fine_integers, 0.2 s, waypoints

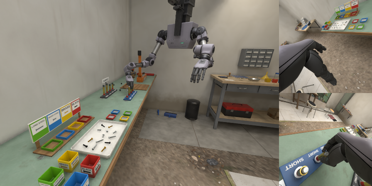R 530 -267 68, 0 2 -100, 50 86 2, 15, tips 15 31 125, 22 62 125, 5 60 125, -12 43 55, -28 40 50. L 593 425 283, 0 0 -100, -100 0 0, 96, tips 15 12 123, 26 -105 124, 5 -106 125, -16 -106 122, -40 -102 103. Base. Camera 1518 722 464, -71 -63 -31, -66 75 2
52971,-26735,6820,-8186,-30303,-385,1494,1454,3084,12454,2175,6172,12548,500,5984,12477,-1178,4283,5537,-2772,4001,5038,59255,42463,28260,22213,-22213,5,9600,1502,1200,12308,2592,-10543,12443,500,-10619,12530,-1612,-10634,12168,-3972,-10202,10318,0,0,0

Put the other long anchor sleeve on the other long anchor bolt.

52881,-26907,9790,-8173,-30299,-379,2863,1454,2315,12454,2276,6934,12547,500,6948,12471,-1178,4183,5937,-2772,3901,5388,59252,42458,28258,22213,-22213,4,9600,1500,1195,12310,2592,-10540,12445,500,-10616,12531,-1612,-10633,12168,-3972,-10201,10319,36,17,-2
